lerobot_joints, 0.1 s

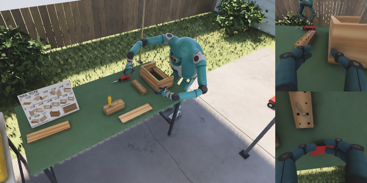R joints 106 41 -75 53 90 -82 35, 673 -153 107, 10 3 -99, 99 0 10, 20, tips 0 -20 130, 12 16 131, -12 16 131. L joints 44 55 -24 83 133 -64 2, 521 169 74, 11 -96 -25, -99 -10 -4, 50, tips 0 34 145, 12 -33 146, -12 -33 146. Torso joints 422. Base. Camera 1548 1187 1359, -44 -58 -68, -82 56 5
{"right_j1.pos": 105.6, "right_j2.pos": 40.7, "right_j3.pos": -75.4, "right_j4.pos": 52.8, "right_j5.pos": 90.2, "right_j6.pos": -82.2, "right_j7.pos": 35.0, "right_grip.pos": 16, "right_thumb_x.pos": 0.0, "right_thumb_y.pos": -20.4, "right_thumb_z.pos": 129.7, "right_index_x.pos": 11.5, "right_index_y.pos": 16.4, "right_index_z.pos": 130.7, "right_middle_x.pos": -11.5, "right_middle_y.pos": 16.3, "right_middle_z.pos": 130.8, "left_j1.pos": 43.9, "left_j2.pos": 55.5, "left_j3.pos": -23.5, "left_j4.pos": 83.4, "left_j5.pos": 133.1, "left_j6.pos": -63.6, "left_j7.pos": 2.2, "left_grip.pos": 40, "left_thumb_x.pos": 0.0, "left_thumb_y.pos": 34.5, "left_thumb_z.pos": 145.3, "left_index_x.pos": 11.5, "left_index_y.pos": -32.7, "left_index_z.pos": 146.4, "left_middle_x.pos": -11.5, "left_middle_y.pos": -32.7, "left_middle_z.pos": 146.1, "t1.pos": 421.9, "forward.pos": 0.0, "left.pos": 0.0, "turn_left.pos": 0.0}

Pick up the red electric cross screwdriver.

{"right_j1.pos": 105.6, "right_j2.pos": 40.4, "right_j3.pos": -74.9, "right_j4.pos": 53.6, "right_j5.pos": 90.1, "right_j6.pos": -82.9, "right_j7.pos": 45.1, "right_grip.pos": 13, "right_thumb_x.pos": 0.0, "right_thumb_y.pos": -18.0, "right_thumb_z.pos": 128.1, "right_index_x.pos": 11.5, "right_index_y.pos": 13.4, "right_index_z.pos": 129.2, "right_middle_x.pos": -11.5, "right_middle_y.pos": 13.8, "right_middle_z.pos": 129.3, "left_j1.pos": 43.9, "left_j2.pos": 55.5, "left_j3.pos": -23.5, "left_j4.pos": 83.4, "left_j5.pos": 133.1, "left_j6.pos": -63.6, "left_j7.pos": 2.2, "left_grip.pos": 40, "left_thumb_x.pos": 0.0, "left_thumb_y.pos": 34.7, "left_thumb_z.pos": 145.0, "left_index_x.pos": 11.5, "left_index_y.pos": -33.6, "left_index_z.pos": 146.4, "left_middle_x.pos": -11.5, "left_middle_y.pos": -33.0, "left_middle_z.pos": 146.1, "t1.pos": 421.9, "forward.pos": -0.1, "left.pos": -0.1, "turn_left.pos": 0.0}
